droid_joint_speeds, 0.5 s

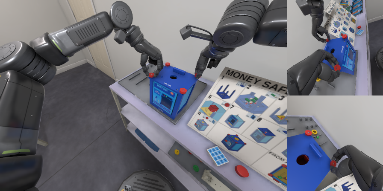R joints 140 32 -114 102 86 -76 81, 546 -137 223, 0 -1 -100, 97 -23 0, 17, tips 16 31 124, 23 62 125, 6 62 125, -10 41 57, -22 41 52. L joints 116 33 -88 83 123 -72 -33, 525 64 220, -1 -1 -100, -12 99 -1, 17, tips 15 -31 124, 24 -64 126, 6 -61 125, -10 -41 57, -22 -41 52. Torso joints 187. Base. Head 12 38. Camera 157 17 470, 67 16 -73, 20 -98 -3

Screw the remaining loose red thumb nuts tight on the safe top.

[0.02, -0.49, -0.18, -0.46, 0.40, -0.60, 1.05, 0.85, -0.002, -0.034, 0.011, 0.002, 0.014, 0.004, 0.000, 0.022, 0.009, 0.000, -0.001, -0.001, 0.000, 0.000, 0.000, -0.11, -0.47, 0.16, -0.78, 0.22, -0.94, -1.34, 0.85, 0.000, 0.016, 0.004, 0.002, -0.014, 0.004, 0.001, -0.009, 0.003, 0.000, 0.000, -0.002, 0.000, 0.000, 0.000, 0.000, 0.000, 0.000, 0.000, 0.00, 0.00]
